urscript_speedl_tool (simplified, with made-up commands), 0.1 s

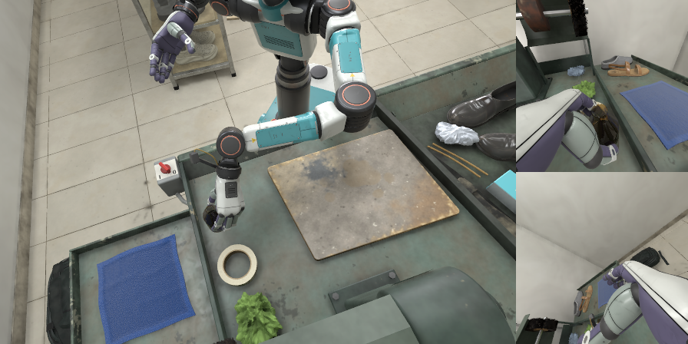R -261 502 585, 27 10 -96, -90 38 -21, 93, tips 15 -10 122, 21 103 119, 4 105 123, -13 105 119, -28 101 98. L -206 788 294, -49 85 -17, -34 -1 94, 48, tips 15 -14 122, 21 -77 123, 4 -77 123, -12 -71 119, -28 -73 108. Camera 904, -9 87 48, 99 11 0

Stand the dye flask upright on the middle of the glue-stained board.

right: speedl(in_tool([0.000, 0.000, 0.000, 0.00, 0.00, 0.00]), a=5)
right: rq_move(0)
right: set_thumb([0.000, 0.000, 0.000])
right: set_index([0.000, 0.000, 0.000])
right: set_middle([0.000, 0.000, 0.000])
right: set_ring([0.000, 0.000, 0.000])
right: set_little([0.000, 0.000, 0.000])
left: speedl(in_tool([-0.072, -0.004, -0.042, 0.00, 0.00, 0.00]), a=5)
left: rq_move(166)
left: set_thumb([0.000, 0.000, 0.000])
left: set_index([0.000, 0.000, 0.000])
left: set_middle([0.000, 0.000, 0.000])
left: set_ring([0.000, 0.000, 0.000])
left: set_little([0.000, 0.000, 0.000])
